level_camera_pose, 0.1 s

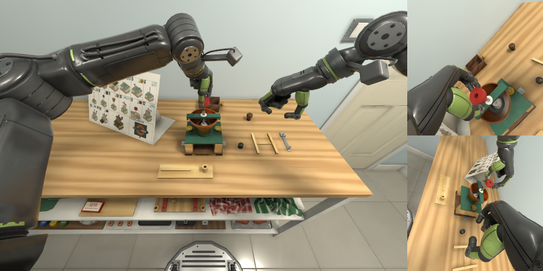R 210 255 325, 0 100 0, -90 1 43, 19, tips 17 23 106, 17 71 108, 6 44 74, -10 40 66, -22 39 59. L 1 265 430, -1 100 1, -26 0 -97, 31, tips 15 -23 124, 24 -69 125, 6 -69 125, -10 -43 56, -22 -42 51. Base. Head 0 46. Camera 497, 0 72 70, 100 0 0
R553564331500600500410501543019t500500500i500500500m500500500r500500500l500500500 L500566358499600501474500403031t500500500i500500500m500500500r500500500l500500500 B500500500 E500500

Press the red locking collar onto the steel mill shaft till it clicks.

R552564331501600500410501543019 L500568358499600501474500403016t501483496i499508498m500507498
